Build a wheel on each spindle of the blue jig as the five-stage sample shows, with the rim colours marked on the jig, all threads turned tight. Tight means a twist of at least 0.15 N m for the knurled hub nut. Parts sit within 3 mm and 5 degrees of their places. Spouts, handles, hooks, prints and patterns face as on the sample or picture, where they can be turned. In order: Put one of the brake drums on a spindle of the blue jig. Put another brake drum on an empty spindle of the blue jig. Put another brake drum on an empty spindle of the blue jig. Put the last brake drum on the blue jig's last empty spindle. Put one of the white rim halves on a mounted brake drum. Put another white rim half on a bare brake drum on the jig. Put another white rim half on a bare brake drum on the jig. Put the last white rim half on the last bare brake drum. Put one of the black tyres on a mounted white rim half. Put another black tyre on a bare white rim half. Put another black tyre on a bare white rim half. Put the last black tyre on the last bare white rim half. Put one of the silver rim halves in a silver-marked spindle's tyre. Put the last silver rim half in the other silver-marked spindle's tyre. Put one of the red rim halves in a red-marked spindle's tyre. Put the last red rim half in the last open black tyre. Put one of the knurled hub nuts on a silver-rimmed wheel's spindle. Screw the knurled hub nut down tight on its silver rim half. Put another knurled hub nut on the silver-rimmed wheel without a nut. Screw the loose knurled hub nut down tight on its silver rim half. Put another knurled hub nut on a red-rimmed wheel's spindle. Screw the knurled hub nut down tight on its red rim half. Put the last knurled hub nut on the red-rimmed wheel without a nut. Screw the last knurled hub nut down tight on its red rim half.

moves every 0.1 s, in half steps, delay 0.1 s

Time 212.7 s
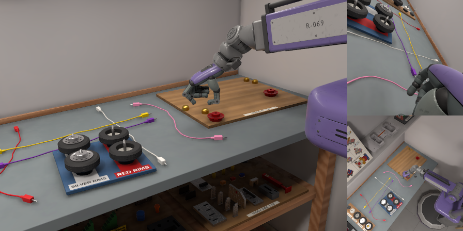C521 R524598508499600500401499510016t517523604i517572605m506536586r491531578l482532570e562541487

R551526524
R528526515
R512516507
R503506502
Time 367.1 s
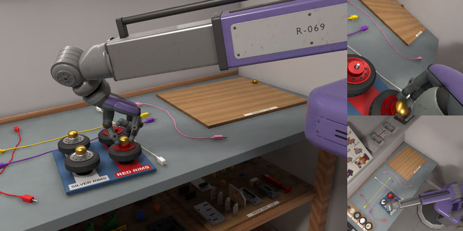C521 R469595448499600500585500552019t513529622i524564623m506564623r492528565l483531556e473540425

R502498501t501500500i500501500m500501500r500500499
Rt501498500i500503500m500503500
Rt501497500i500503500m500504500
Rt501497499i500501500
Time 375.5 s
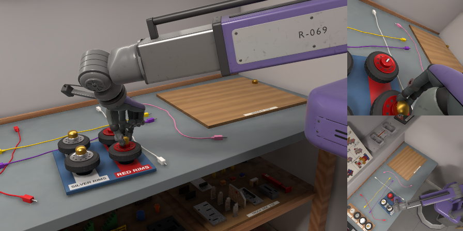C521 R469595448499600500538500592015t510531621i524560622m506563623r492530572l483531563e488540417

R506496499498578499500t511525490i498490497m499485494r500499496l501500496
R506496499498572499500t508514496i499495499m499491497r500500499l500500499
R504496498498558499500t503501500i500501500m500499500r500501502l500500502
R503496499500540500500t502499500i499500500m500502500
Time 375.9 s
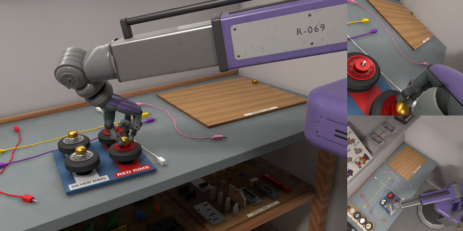C521 R469595448500600500579500561014t506532621i524560622m507562623r492529569l483531559e475540423

R502498501500520500500t503498501i499500500
Rt503499500i499501500m500501500
Rt502499500i500501500m500502500
Rt501496500i500505500m500505500
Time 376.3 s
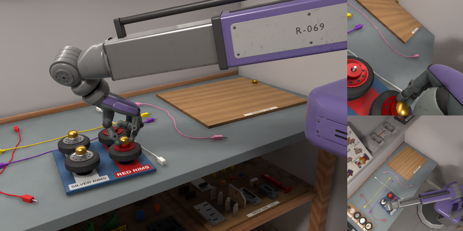C521 R469595448500600500587500550019t508529621i524562623m507565623r492530571l483531561e472540426

Rt504492500i500512500m500507500r500500503l500501505
Rt505494500r500500504l499501506
Rt505497501i500505500r500500504
Rt503500501r499501503l499501504
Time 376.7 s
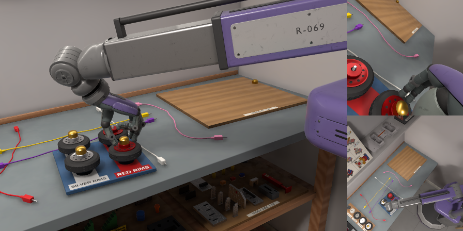C521 R469595448500600500587500550034t511523621i524572623m507571623r492530574l483531565e472540426

R502488501
R503470502t501501500r500501502l500501502
R512454515500498500500l500501502
R529444537500494500500
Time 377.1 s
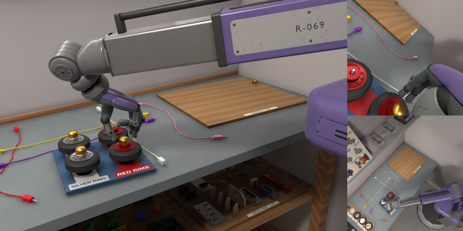C521 R469592448500600500587500550034t514522622i524572623m507572623r491531577l482532569e472538427

R547450562500490500500l500500502
R561474580500488500500
R567494590500486500500
R567502593501486498500
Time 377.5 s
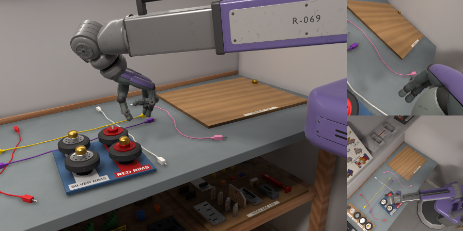C521 R479583462499600499583501556034t515523622i524572623m507572623r492531578l482532571e481530435

R567504593501486498500
R567506593502486501500
R567506593502486501500
R567506593503486499500
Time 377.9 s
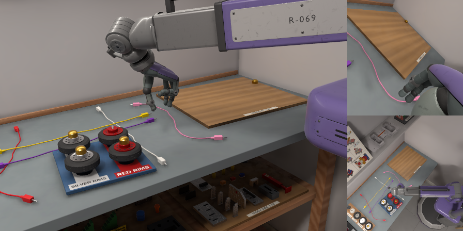C521 R493585481500600499576501564034t515523622i524572623m507572623r492531578l482532571e496531449

R569506594503486499500
R569508594502486501500
R567506593502486501500
R569506594503486499500
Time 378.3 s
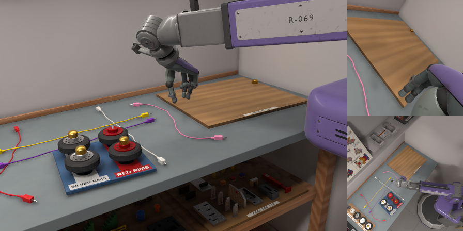C521 R507586500500600499570501572034t515523622i524572623m507572623r492531578l482532571e510532463

R567506593501486498500
R569506594500486500500
R569506594502486501500
R567506593502486501500
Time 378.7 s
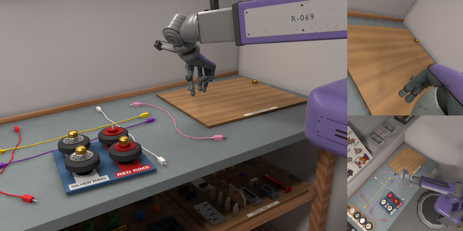C521 R521587520500600499562501579034t515523622i524572623m507572623r492531578l482532571e523533478

R567506593503484499500
R569506594503484499500
R569506594502486501500
R567506593502486501500
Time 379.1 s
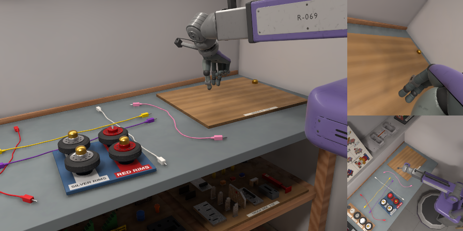C521 R535589539500600499553501585034t515523622i524572623m507572623r492531578l482532571e537534492

R568508596502486501500
R567508593503486499500
R569506594503486499500
R567506593502486501500
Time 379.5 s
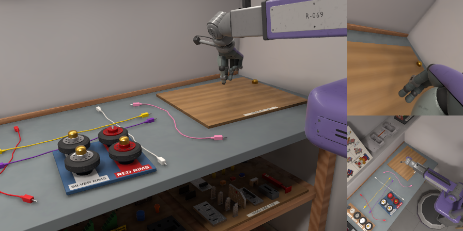C521 R549590558500600499544501590034t515523622i524572623m507572623r492531578l482532571e550535508

R567506593502486501500
R568506596502486501500
R568506596502486501500
R566506595502486501500
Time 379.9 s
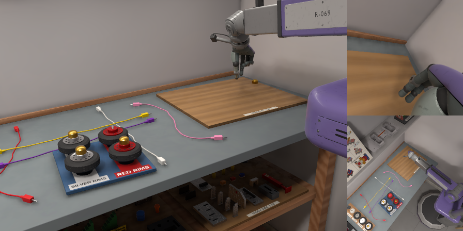C521 R561591575500600499536501593034t515523622i524572623m507572623r492531578l482532571e564537525

R567508593503486499500
R567510593503486499500
R565514589500486500500
R559522583500488500500
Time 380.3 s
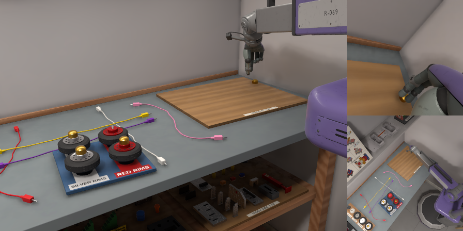C521 R577593597500600499525501597034t515523622i524572623m507572623r492531578l482532571e577539543

R548528567502490501500
R530530539
R515522518503498499500
R506510506
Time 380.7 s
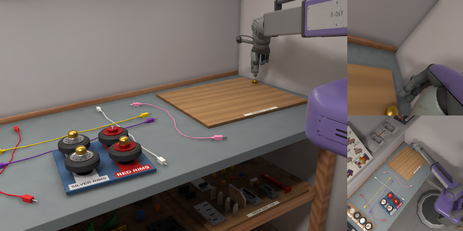C521 R585599609500600499519501598034t515523622i524572623m507572623r492531578l482532571e587544556

hold
hold
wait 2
R499498497
R498498496
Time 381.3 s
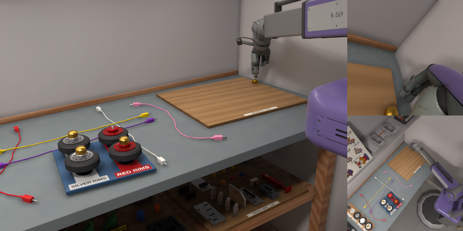C521 R586600609500600500519500598034t515523622i524572623m507572623r492531578l482532571e588545557

hold
hold
hold
R503508499
R504518498
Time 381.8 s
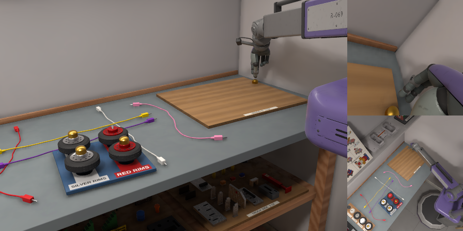C521 R585600609500600500519500598034t515523622i524572623m507572623r492531578l482532571e587545557

R504526498
R503528499t500502500i500498500m500498500
R500524500t500505500i500495500m500495500
R501518498i500495500m500495500
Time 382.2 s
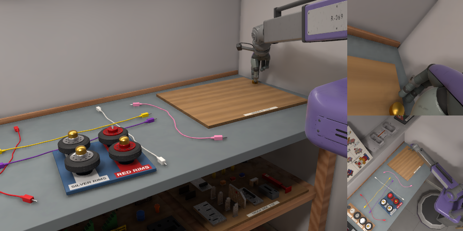C521 R586606609500600500519500598032t515524622i524571623m507571623r492531578l482532571e588550557

Rt500505500i500495500m500495500
Rt500504500i500495500m500495500
Rt500504500i500496500
R500500500t500505498m500498499l501500500
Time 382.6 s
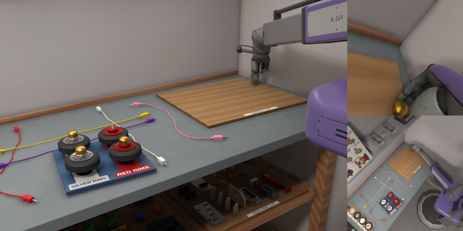C521 R586608609500600500519500598021t515529622i524565623m507564623r492531578l482532571e588552557

Rt502515495i499493498m499493497r500499497l501500497
Rt503525490i498488497m499488495r500499496l502499496
R501498498i498488497m499488495r500499496
Ri498487497r500499496l502499496
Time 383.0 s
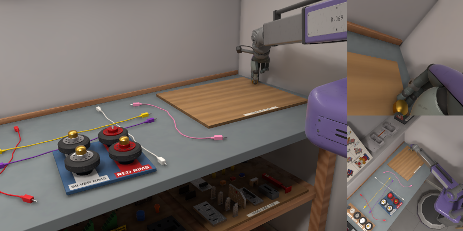C521 R586608609500600500519500598016t515532621i524563623m506562622r492530576l483532567e588552557

R501488498500498500500t502521492r500499496l501499496
R499468497t502519493i498489497m500490496r500499496l501499496
R490446487500494500500t502517494i499492498m500492497r500499496l501499496
R472430469499486502500t502513496i499494499m500494498r500499496l501500496
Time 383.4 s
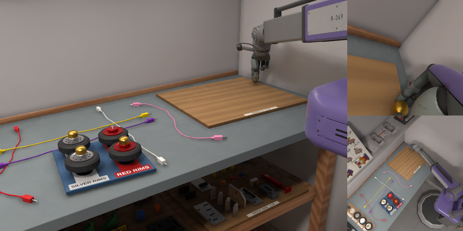C521 R586604609500600500518500598016t515531622i523562623m506562622r492529571l484530562e588550557

R454432446500476500500t501510497i499496499m500496499r500499496
R438452429500468500500t501508498i499497499m500497499r500499496
R428472418500464500500t501506498i500498499m500498499l500501499
R423488415499462502500t501505498i500498499r500501498l500501501
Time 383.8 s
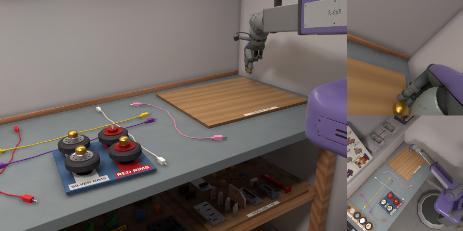C521 R575593597501600500499500600017t514530622i523562623m506563623r492528567l484530559e584539547

R424494413499460502500l500501502
R422496412499460502500t501507498i499496499m500496499l500500503
R422496412499460502500t501512496i499494499m500494498r499501499l500500502
R422496412499460502500t502520493i498490498m499490496r499501498
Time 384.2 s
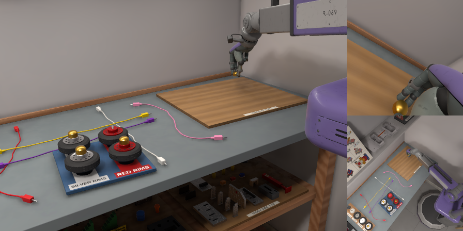C521 R559592580500600500472500596017t515530621i524563623m506563623r492529567l483531560e577537532

R423496415499462502500t503522491i498488497m499489495r500500497l501500499
R423496415499462502500t503521492r500500496l501500498
R424496413499460502500t502518493i498489497m500490496
R424496413499460502500t502517494
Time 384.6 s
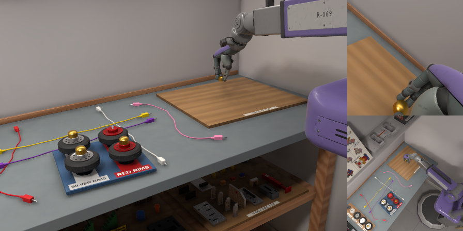C521 R542591562500600500446500584015t515532621i524562623m506562622r492529565l483531558e570536519

R424496413499460502500t502516494i499491498m500492497
R423496415499460502500t502515495i499492498
R423496415499460502500t501514495m500493497
R423496415499460502500t501512496i499494498m500494498
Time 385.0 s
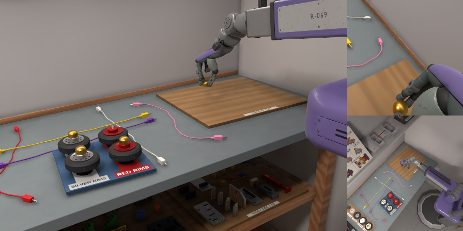C521 R528590547500600501427500569016t515531621i524562623m506562623r492529565l483531557e562536508

R423496415497460501500t501510497i499495499m500495498
R422496412497460501500t501509498i499496499m500496499
R423494415499462502500t501508498
R423494415499462502500t501508498i499497499m500497499
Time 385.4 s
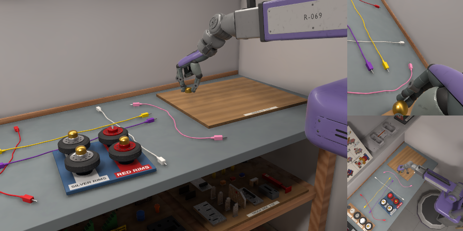C521 R510589527500600500409500542017t514530622i524562623m506562623r492529565l483531557e551535499

R423496415499460502500t501507498l501500501
R423496415499460502500t501506498i499497499m500498499r499500500l501500503
R422496412497460501500t501509497i499495499m500496498
R424496413497460501500t502513496i499493499m500494498r500500499l501500501
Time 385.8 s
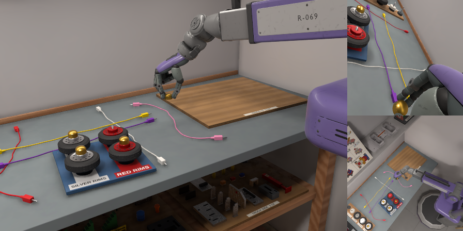C521 R494589509500600501401500515017t514530622i523563623m506563623r492529565l483531558e539534490

R424496413499460502500t502516495i499491498m500492497
R423496415499460502500r500500497l500500499
R425496416499462502500t502514495
R423496415497462501500t502513496i499493498m500493497
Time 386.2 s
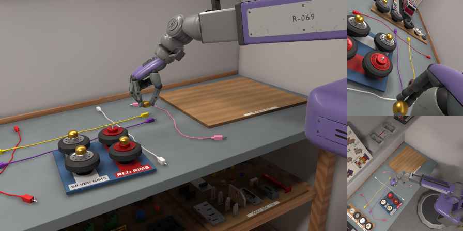C521 R478588492500600501401500487016t515531622i524562623m506562623r492529565l483531557e525534483

R426496417497462501500t502512497i499494499m500494498l501500500
R429498424500464500500t501511497
R441502436499470502500
R460506454499478502500t501509497i499495499m499495498
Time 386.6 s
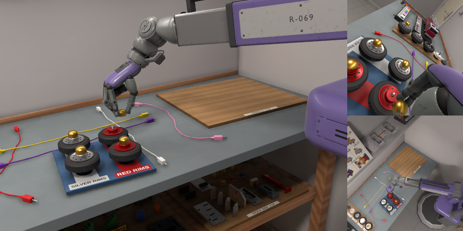C521 R462588475500600501408501462016t515531622i524562623m507562623r492529564l483531557e509534476

R478506475499488502500t501507498i499497499m500497499
Rt501505498i499498499m500498499r499501500l501500502
Rt501504499r499501502l501500504
R503498499t501504499i500499500m500499500r499501504l501500505
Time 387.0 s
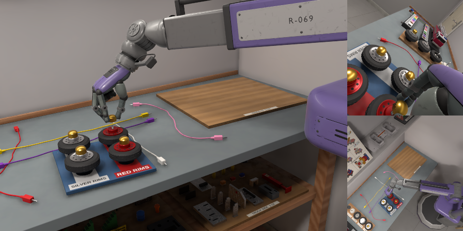C521 R458589471500600500411500455018t515530622i524562623m507563623r492529565l483531557e502535473

Rt501506498i500498499m500498499l501500505
Rt501507498i499497499m500497499l501500503
Rt501508498i499496499r500500498l501500501
R503498502t501512497i499493499m500494498r500500497l501500499
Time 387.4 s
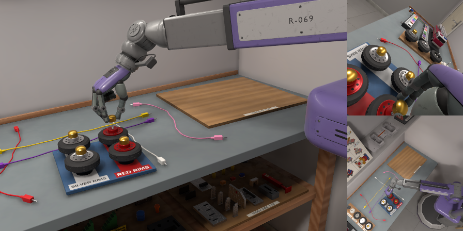C521 R458589470500600500411500455018t515530622i524563623m507563623r492530569l483531562e502535473

R505498503t502517494i499490498m499491496r500499496l501500498
Rr500500496l501500498
Rt501513495i498493498m499493497r500500496l501500498
Rt501511497i499495499m500495499r500500496
